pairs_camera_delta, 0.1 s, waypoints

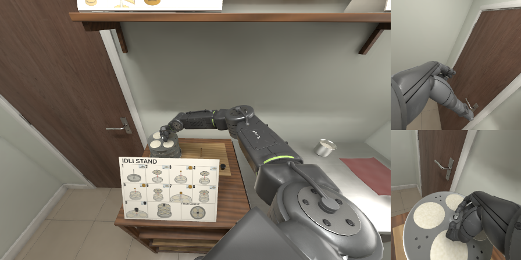R -191 54 760, -32 84 44, -55 -54 64, 12, tips 15 22 91, 15 55 92, 6 38 53, -9 36 47, -18 35 43. L -377 -61 198, 4 -29 96, 100 6 -2, 81, tips 13 10 103, 18 -89 104, 3 -89 105, -11 -90 102, -24 -88 86. Base. Head -35 40. Camera 1605, 0 -76 -65

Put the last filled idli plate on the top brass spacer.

R: position x=+25 y=-23 z=-5 rotation rx=+0.0 ry=-0.3 rz=-0.3 grip=+6 thumb thumb_x=-1 thumb_y=-5 thumb_z=+0 index index_x=-1 index_y=+5 index_z=+0 middle middle_x=+0 middle_y=+0 middle_z=+0 ring ring_x=+0 ring_y=+0 ring_z=+1 little little_x=+1 little_y=-1 little_z=+1 | L: position x=+0 y=+0 z=+0 rotation rx=+0.1 ry=+0.0 rz=+0.0 | base forward=+0 left=+0 turn_left=+0.0
